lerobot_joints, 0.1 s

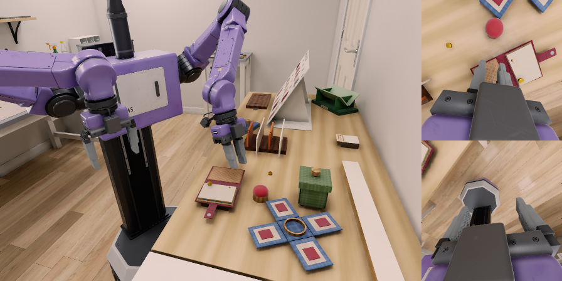R joints 152 58 47 130 -30 -99 88, 368 -210 977, 0 0 -100, 0 -100 0, 94. L joints 138 17 40 111 -59 -52 86, 513 84 887, 35 -1 -94, -4 -100 -1, 26. Torso joints 658. Base. Camera 961 -382 1303, -68 56 -47, 66 75 -5
{"right_j1.pos": 151.7, "right_j2.pos": 57.8, "right_j3.pos": 46.8, "right_j4.pos": 130.0, "right_j5.pos": -29.5, "right_j6.pos": -98.8, "right_j7.pos": 88.3, "right_grip.pos": 100, "left_j1.pos": 138.0, "left_j2.pos": 16.6, "left_j3.pos": 40.2, "left_j4.pos": 111.0, "left_j5.pos": -59.4, "left_j6.pos": -51.8, "left_j7.pos": 86.2, "left_grip.pos": 28, "t1.pos": 658.3, "forward.pos": 0.0, "left.pos": 0.0, "turn_left.pos": 0.0}

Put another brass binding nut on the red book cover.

{"right_j1.pos": 151.6, "right_j2.pos": 57.8, "right_j3.pos": 46.8, "right_j4.pos": 130.0, "right_j5.pos": -29.6, "right_j6.pos": -98.7, "right_j7.pos": 88.3, "right_grip.pos": 100, "left_j1.pos": 132.3, "left_j2.pos": 26.6, "left_j3.pos": 41.1, "left_j4.pos": 102.8, "left_j5.pos": -46.6, "left_j6.pos": -63.7, "left_j7.pos": 66.8, "left_grip.pos": 28, "t1.pos": 658.7, "forward.pos": 0.2, "left.pos": 0.0, "turn_left.pos": 0.0}
